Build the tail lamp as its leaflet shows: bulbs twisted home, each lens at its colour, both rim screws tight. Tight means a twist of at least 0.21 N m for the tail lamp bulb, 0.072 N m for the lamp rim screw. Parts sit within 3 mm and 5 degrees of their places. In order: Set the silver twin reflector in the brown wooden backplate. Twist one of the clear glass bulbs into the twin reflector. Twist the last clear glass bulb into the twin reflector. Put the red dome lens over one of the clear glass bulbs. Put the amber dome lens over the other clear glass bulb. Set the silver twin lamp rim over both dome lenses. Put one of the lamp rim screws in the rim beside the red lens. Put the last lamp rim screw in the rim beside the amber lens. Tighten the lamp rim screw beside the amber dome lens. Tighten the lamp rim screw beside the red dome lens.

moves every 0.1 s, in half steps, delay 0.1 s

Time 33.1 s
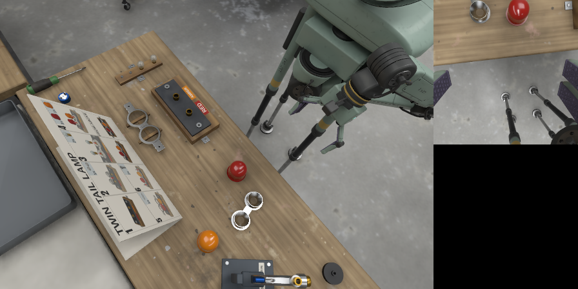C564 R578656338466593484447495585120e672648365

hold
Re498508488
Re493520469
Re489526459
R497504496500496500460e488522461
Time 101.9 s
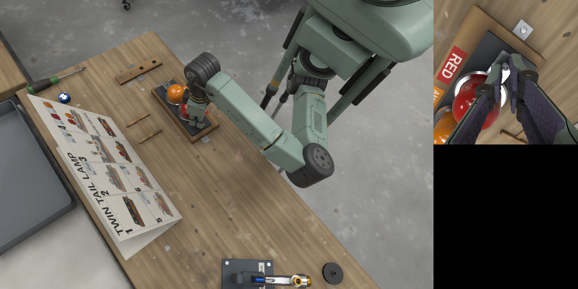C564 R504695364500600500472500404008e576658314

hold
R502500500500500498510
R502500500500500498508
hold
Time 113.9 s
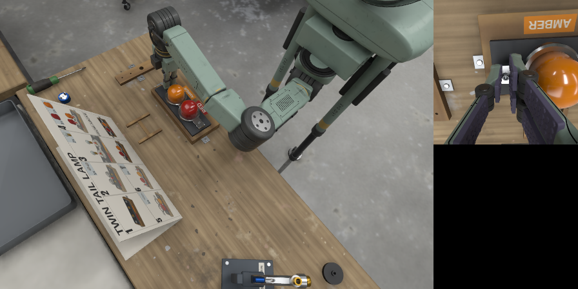C564 R478695400500600500544500410011e538653335

hold
R498500500500492498500
R498500502500450500500
R497498505500406500500
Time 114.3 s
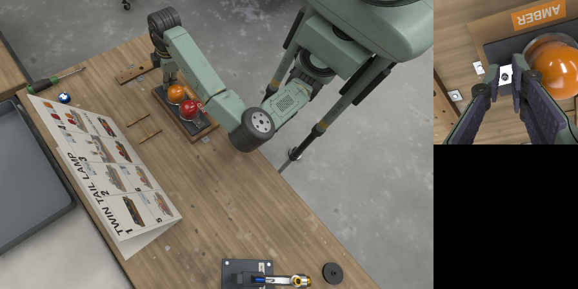C564 R478695400500600500544500410014e538652335

R495498505500384500500
R495498505500380500500e512454512
R494498503500378500500e508468509
R494500501500380500500e501490504
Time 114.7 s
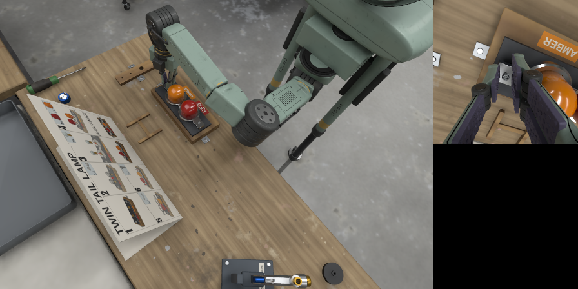C564 R477695401500600500593500463014e540646337

R492502499500382500500e496504503
R493504497500380500500e498506500
R495502497500382500500e502496500
R495500495500380500500e500500498
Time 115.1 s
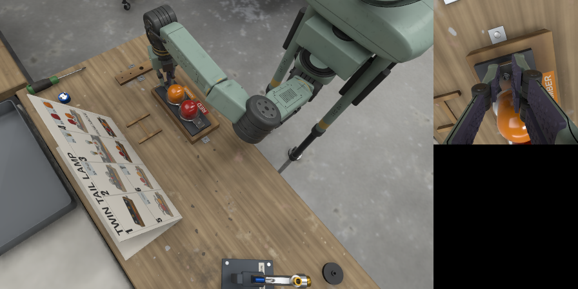C564 R476695401500600500588500547014e539645338

R497500494500380500500e504498497
R497500494500380500500e501506496
R499500494500378500500
R499500494500380500500e503504495
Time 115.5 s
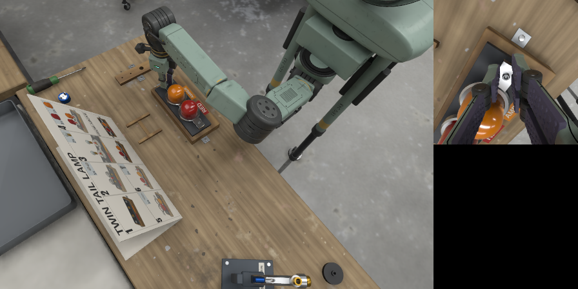C564 R475695400500600500520500598014e540644338

R503500493498382500500e506500497
R503500493500380500500e503508493
R505498495500380500500e505498495
R506498497500378500500e501506496
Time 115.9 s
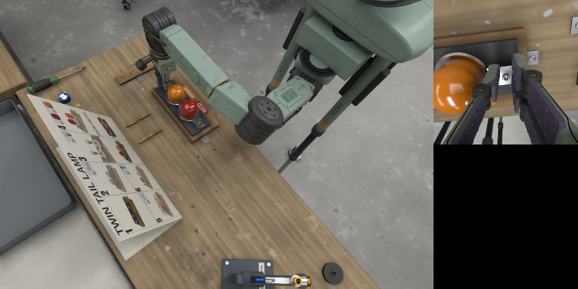C564 R476695399500600501430500572014e541645336

R506500497500378500500e506494499
R506502497500386500500
R506504499500420500500e509482503
R504508501500456498500e498508498
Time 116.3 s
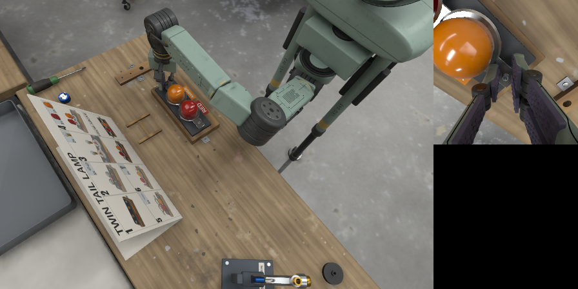C564 R476695398499600500400499504014e543642336

R500510502500482498500e491522495
R498510502500490500500e491524493
hold
hold
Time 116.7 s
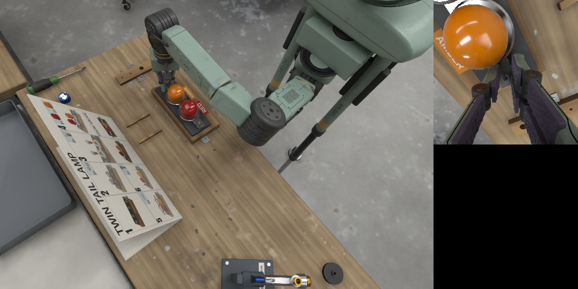C564 R477695398500600499402500482014e542644336

hold
R500502502
R500496502502500500486
hold
hold
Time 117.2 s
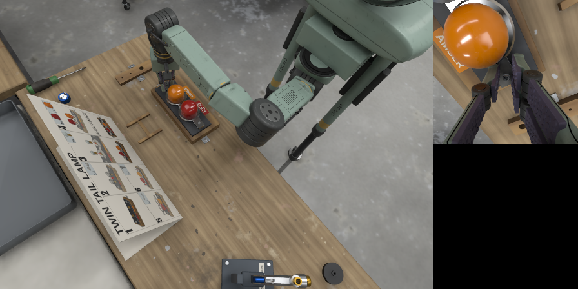C564 R477694398500600500402500481014e541645336

R500498500
hold
hold
hold
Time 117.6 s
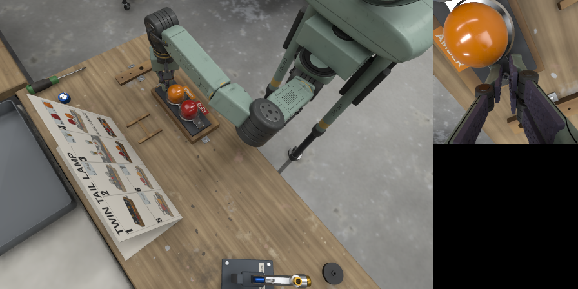C564 R477694398500600500402500481008e542645336

hold
hold
hold
hold
R500496500
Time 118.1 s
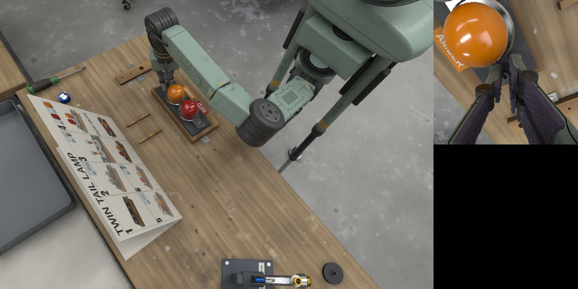C564 R477694398500600500402500481008e542645336

hold
hold
R498496498500550500500
R496496499500600500500
R494496501500622500500
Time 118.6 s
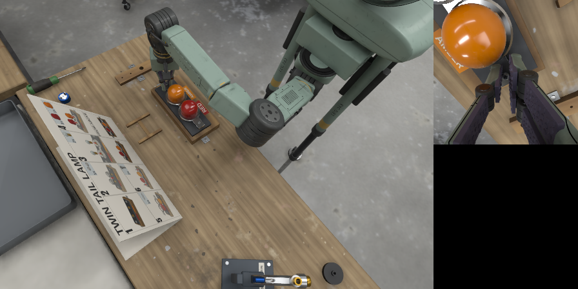C564 R477694398500600500400500494008e541646336

R494496503500624500500e482540499
R497496505502622500500e488526500
R497496505502624500500e494504503
R499496506500622502500
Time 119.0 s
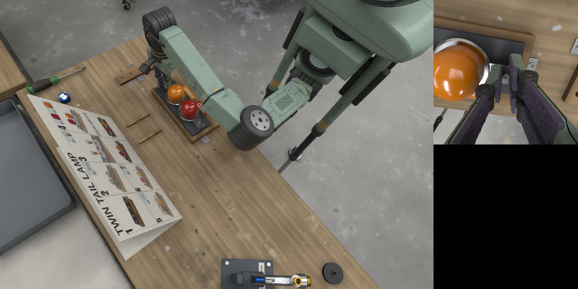C564 R475694399500600500442500581008e537653336

R499496506500622502500e500496502
R501496506500622500500
R503496506500626498500e496502503
R505496505500624498500e500494502
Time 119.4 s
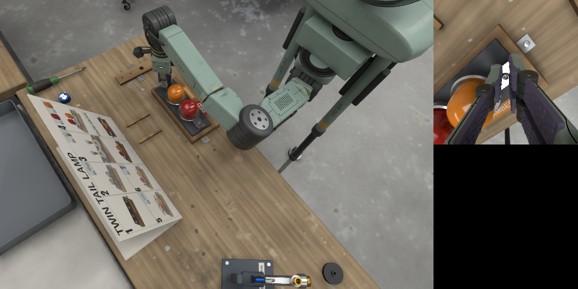C564 R475694400500600500516500599008e537653336

R505496505500624500500
R507496503500620500500e502496500
R506496501500622500500e502496500
R508496501500624500500e504494499
